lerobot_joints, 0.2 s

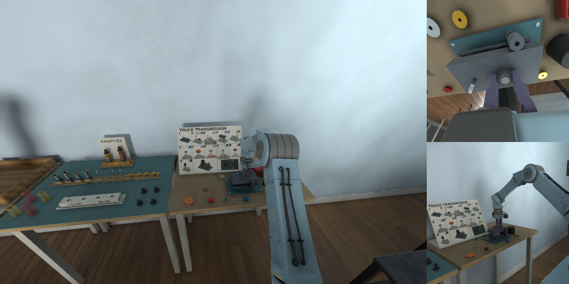R joints 9 46 3 79 -21 65 -23, 660 -75 896, 0 0 -100, 1 -100 0, 22. Torso joints 476. Camera 30 174 1487, 86 -10 -51, -11 -99 0
{"j1.pos": 9.0, "j2.pos": 45.9, "j3.pos": 3.2, "j4.pos": 79.1, "j5.pos": -20.7, "j6.pos": 64.7, "j7.pos": -23.0, "grip.pos": 31, "t1.pos": 475.5}

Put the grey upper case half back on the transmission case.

{"j1.pos": 9.0, "j2.pos": 46.6, "j3.pos": 3.3, "j4.pos": 79.5, "j5.pos": -20.4, "j6.pos": 63.4, "j7.pos": -22.6, "grip.pos": 0, "t1.pos": 475.5}
